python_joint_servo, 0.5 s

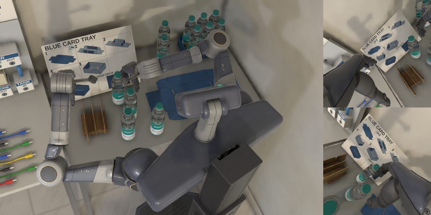R joints 21 104 -81 101 69 -90 79, 486 -16 267, 0 0 -100, 100 1 0, 69, tips 15 4 124, 24 86 125, 6 90 125, -10 40 66, -22 39 60. L joints 49 89 -49 89 80 -95 10, 528 230 353, 0 0 -100, -91 42 0, 96, tips 15 12 123, 21 -106 124, 4 -106 125, -13 -107 122, -28 -104 102. Torso joints 538. Base. Camera -351 547 1635, 41 -37 -84, -59 -81 7
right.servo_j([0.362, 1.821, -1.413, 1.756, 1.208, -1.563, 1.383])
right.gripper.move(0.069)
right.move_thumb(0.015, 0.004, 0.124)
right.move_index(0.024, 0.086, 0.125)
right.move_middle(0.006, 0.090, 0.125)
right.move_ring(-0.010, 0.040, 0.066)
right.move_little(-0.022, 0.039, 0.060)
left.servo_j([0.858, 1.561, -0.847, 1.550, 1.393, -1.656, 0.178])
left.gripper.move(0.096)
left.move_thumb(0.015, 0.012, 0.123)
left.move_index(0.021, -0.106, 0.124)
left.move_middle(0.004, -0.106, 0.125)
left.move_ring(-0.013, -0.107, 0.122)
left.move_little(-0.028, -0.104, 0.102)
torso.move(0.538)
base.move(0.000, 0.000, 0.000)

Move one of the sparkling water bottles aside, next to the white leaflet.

right.gripper.move(0.045)
right.move_thumb(0.015, 0.015, 0.124)
right.move_index(0.024, 0.076, 0.125)
right.move_middle(0.006, 0.076, 0.125)
right.move_little(-0.021, 0.039, 0.060)
